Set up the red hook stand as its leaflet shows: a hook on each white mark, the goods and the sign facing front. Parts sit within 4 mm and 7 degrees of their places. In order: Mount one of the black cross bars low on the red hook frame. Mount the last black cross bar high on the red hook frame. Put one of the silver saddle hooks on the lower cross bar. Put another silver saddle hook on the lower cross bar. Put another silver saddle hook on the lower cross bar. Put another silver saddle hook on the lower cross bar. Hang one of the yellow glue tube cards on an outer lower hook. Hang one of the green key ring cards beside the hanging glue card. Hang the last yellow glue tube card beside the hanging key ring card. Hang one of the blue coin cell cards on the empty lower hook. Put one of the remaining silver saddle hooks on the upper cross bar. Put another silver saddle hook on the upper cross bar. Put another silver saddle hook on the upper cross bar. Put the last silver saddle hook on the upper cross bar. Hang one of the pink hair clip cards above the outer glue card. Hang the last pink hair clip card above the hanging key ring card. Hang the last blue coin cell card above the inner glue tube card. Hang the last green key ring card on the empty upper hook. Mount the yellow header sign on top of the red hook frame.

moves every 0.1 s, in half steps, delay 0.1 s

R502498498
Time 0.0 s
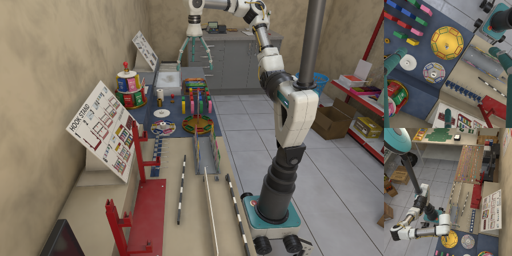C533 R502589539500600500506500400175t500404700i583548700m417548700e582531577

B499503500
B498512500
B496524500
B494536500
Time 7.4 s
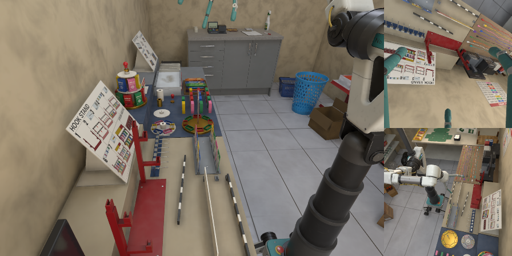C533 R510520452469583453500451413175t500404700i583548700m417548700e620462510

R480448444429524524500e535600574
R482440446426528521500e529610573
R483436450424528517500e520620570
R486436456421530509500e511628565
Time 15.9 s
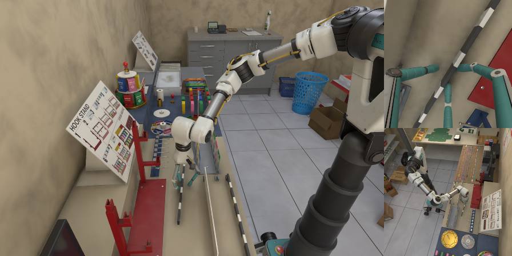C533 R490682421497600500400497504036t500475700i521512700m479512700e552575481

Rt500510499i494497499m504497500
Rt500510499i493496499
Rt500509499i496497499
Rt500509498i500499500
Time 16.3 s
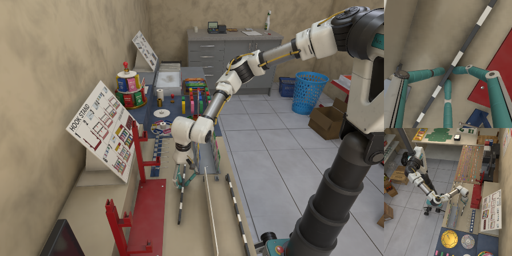C533 R489682421497600500400497504018t500487699i513508699m484509700e552575481

Rt500510497i503501500
Rt500509498i505501501
Ri506500500
Ri506497500m501496499
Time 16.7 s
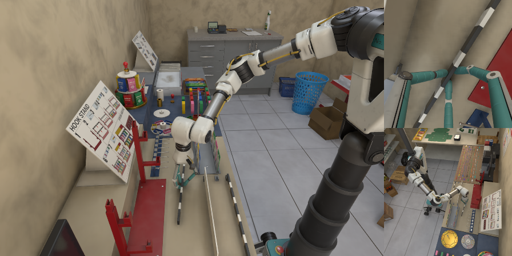C533 R490682421497600500400497504017t500493698i515511700m484511700e552575481

Ri504495499m501494498
Ri500492499m501492498
R502494498
R502486498
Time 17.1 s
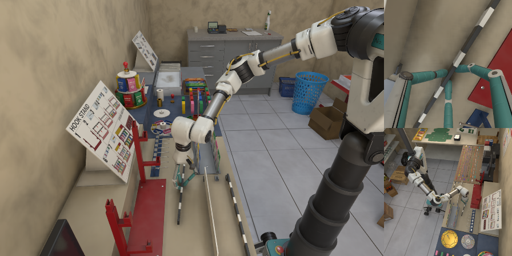C533 R489682421497600500400497504018t500493699i519510699m484510699e552575481

R502476498
R500468498
R502466500
R502472500
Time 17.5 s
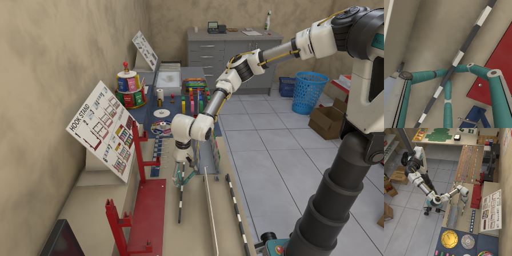C533 R489680421497600500400497504018t500492699i519508700m484509699e552574482

hold
R501490496
hold
hold
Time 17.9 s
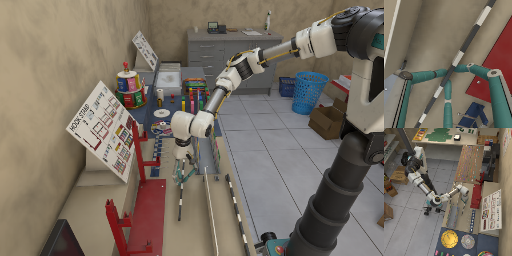C533 R489676421497600500400497504018t500492699i519508700m484509699e552573483

hold
R499482490
R491464479
R478442459500498498500
R469428442499498496500e461470457
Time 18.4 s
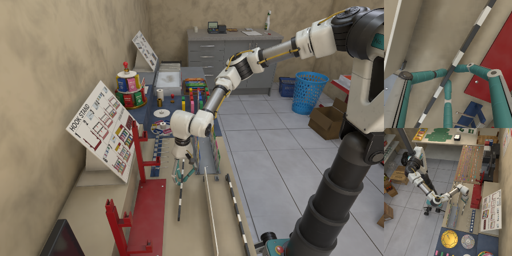C533 R489674419497600500400497504018t500492699i519508700m484509699e551572482

R461418429499496494500e453464442
R458412421499494494500e452460434
R456410421501494494500
R457408423501494494500
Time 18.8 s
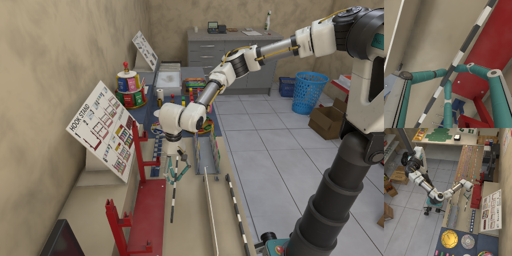C533 R483663410499600500400499502018t500492699i519508700m484509699e544566473

R454410422501494494500
R454418420499494494500
R454438418499496494500
R454464420499496496500
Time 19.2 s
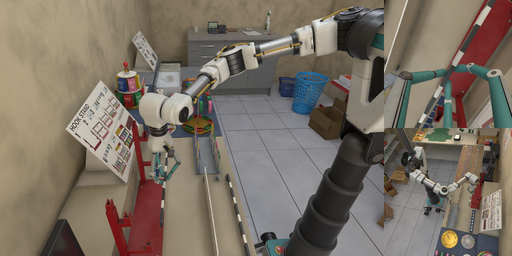C533 R475648396503600500400503498018t500492699i519508700m484509699e537559458

R465494438
R480514460
R494516485
R499510496
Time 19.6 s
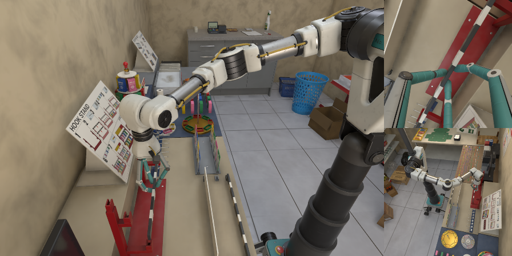C533 R467643383507600500400507496018t500492699i519508700m484509699e534557441

R502502500
hold
hold
hold
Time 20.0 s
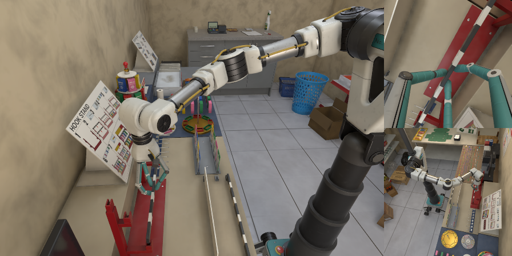C533 R467645382506600499400506496018t500492699i519508700m484509699e534558439

R504500499
R502502500
R502508500
R504510497
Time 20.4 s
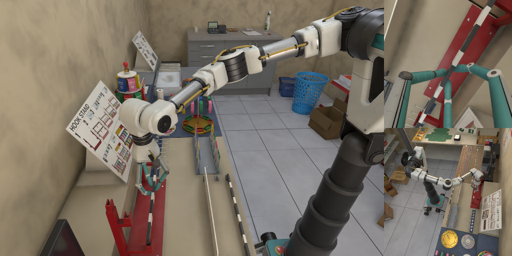C533 R467646382506600499400506496018t500492699i519508700m484509699e534558439

R504516497
R504518497
R504518497
R504514497
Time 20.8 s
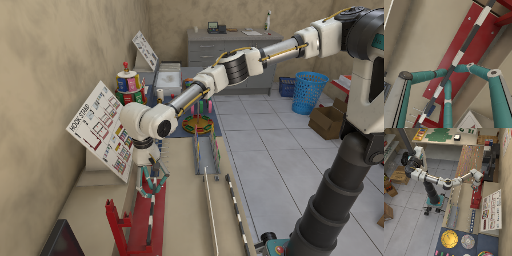C533 R467649382506600499400506496018t500492699i519508700m484509699e535559438

R504508497
hold
hold
hold
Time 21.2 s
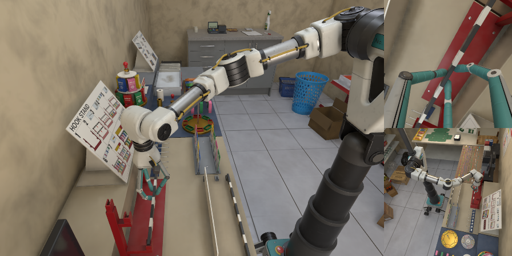C533 R467651382506600499400506496018t500492699i519508700m484509699e535560437

hold
hold
R504498501e495494495
hold
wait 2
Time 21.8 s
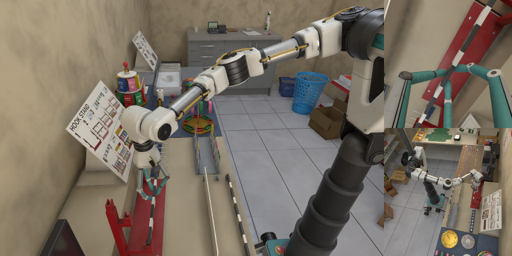C533 R467651382506600499400506496018t500492699i519508700m485509699e535560437

Rt500505498i497500500m500500501
Rt500502499i499500500m500500501
Rt500499500i501500500m499500500
R502494500t500498500
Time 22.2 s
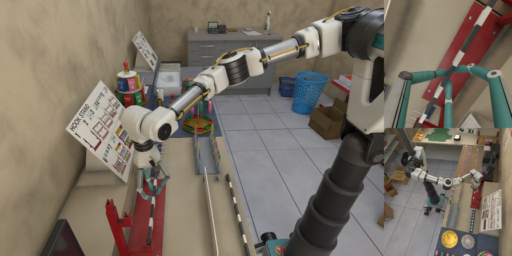C533 R467651382506600499400506496019t500492699i518510700m485510700e535560438

R502480500t500498500i503500500m498500499
R506462497t500498500i503501500m497501500
R516450498t500493500i505503500m494502500
R532452497t500484500i508506500m490505500
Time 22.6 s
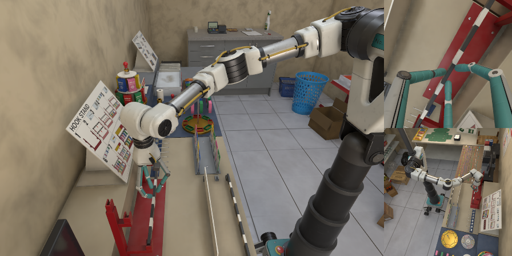C533 R467649382506600499400506496023t500489699i521510700m483511699e535559439

R563478501t500484500
R593506503500500502500t500490500i503503500m496503500e511516579
R616530504i499500499m501500500
R624538504501498504500i497499499m502499500
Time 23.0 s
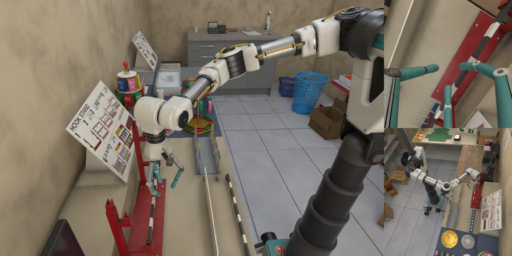C533 R478645383504600500400504496048t500472699i528516700m474515699e535559450

R624542504i497499500
R624542504501498504500
R624542504
R626542504501500504500e534536552
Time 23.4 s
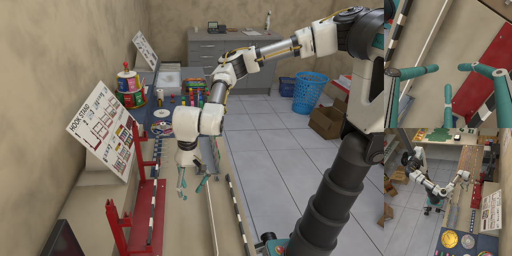C533 R500652384501600500400501495045t500472699i525515700m475515699e540565464

R624544504501500504500e533534546
R624544506501498504500e534536540
R624546504501498504500e535540533
R620548505e538542529
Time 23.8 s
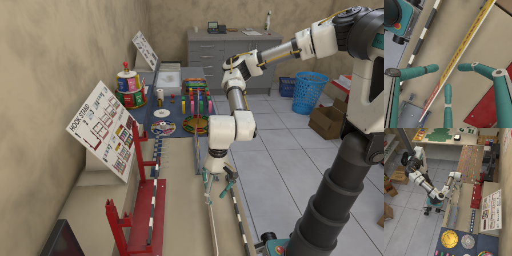C533 R519659385499600500400499495045t500472699i525515700m475515699e546572472

R610554504500500502500e537544521
R594556505500500502500e537542517
R565552501e527534508
R536542499
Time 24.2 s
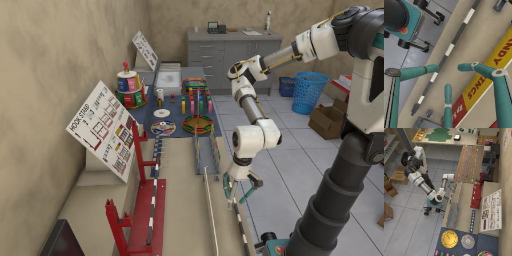C533 R540670387497600500400497494045t500472699i525515700m475515699e553580475

R514528498
hold
hold
hold
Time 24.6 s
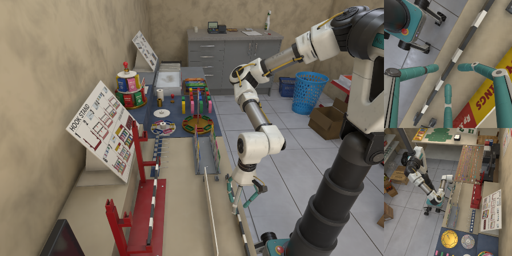C533 R543675387497600500400497494045t500472699i525515700m475514699e555583475

hold
hold
hold
R500498498
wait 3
R502514498
R504528497
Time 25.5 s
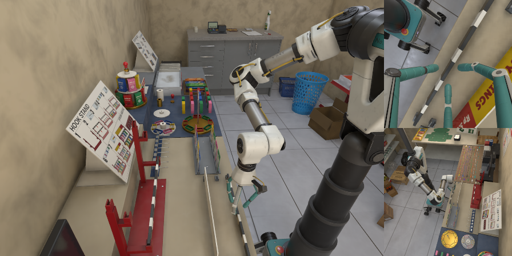C533 R543675387497600500400497494045t500472699i525515700m475514699e555583475

R506532497
R504524497
R502512498498500502500
hold
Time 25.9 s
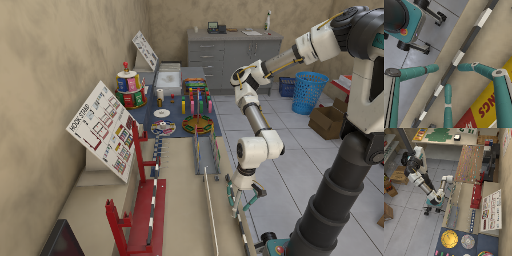C533 R543680387497600500400497494045t500472699i525515700m475514699e556585474

hold
hold
Rt500506501i493496500m507496500
Rt500507500
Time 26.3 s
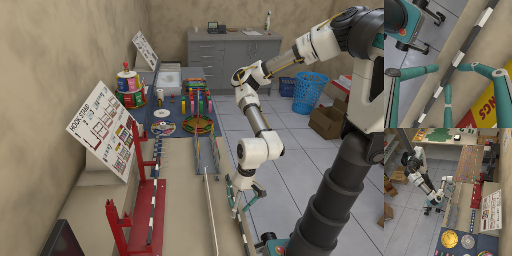C533 R543681387496600499400496494045t500472699i525515700m475514699e557586475

Rt500508500i492496500m507496500
Rt500509499i495497500m504497500
Rt500508499i497498500
Rt500508499
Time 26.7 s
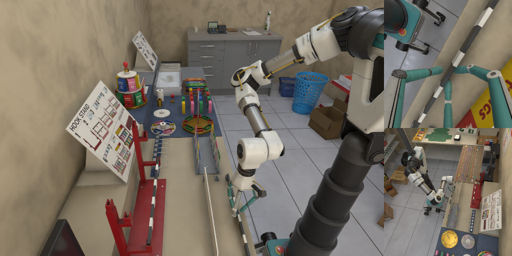C533 R543681387496600499400496494024t500484699i516510700m483510699e557586475

Rt500508499m501499500
Rt500508499
Rt500508499
Rt500509498
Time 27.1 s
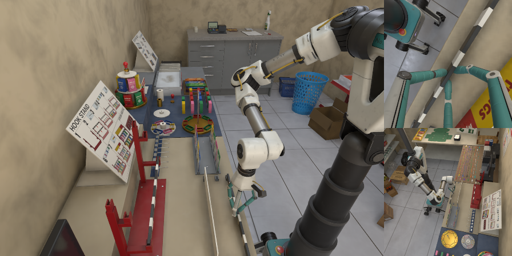C533 R543681387496600499400496494018t500492699i515510700m484510700e557586475

Rt500509498i500497499m502497500
Ri500495499m502495500
Ri499494498m503494499
Ri499492498m503492498
R502488498i499491498m503491498
R502478498
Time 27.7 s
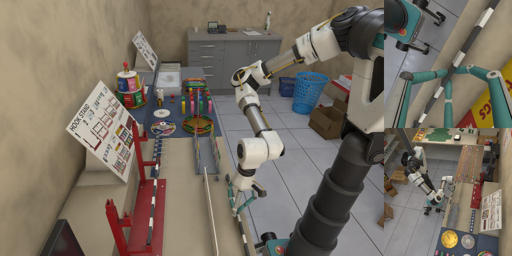C533 R543681387496600499400496494016t500493699i516510699m485510700e557586475

R502468498
R502466500
R502472498
hold
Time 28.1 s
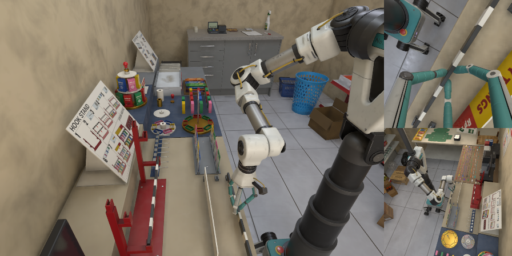C533 R543677387496600499400496494016t500492700i516508699m485509700e556585475

R502492498
hold
hold
hold
